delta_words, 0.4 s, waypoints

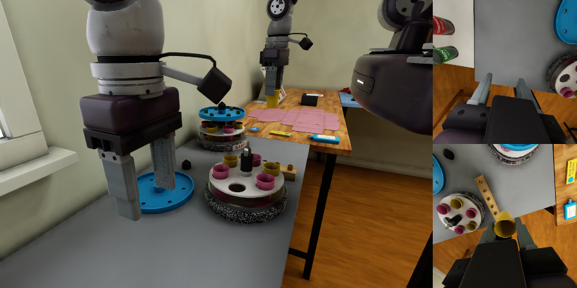R 178 110 713, 1 100 1, 56 -1 83, 44. L -85 158 232, 0 100 0, 43 0 90, 55. Base. Camera 370, 0 38 93, 100 1 0

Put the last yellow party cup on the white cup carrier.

R left 75 up 6 near 149 tipnear 1 ccw 6 close 2 L right 0 tipaway 0 B500500500
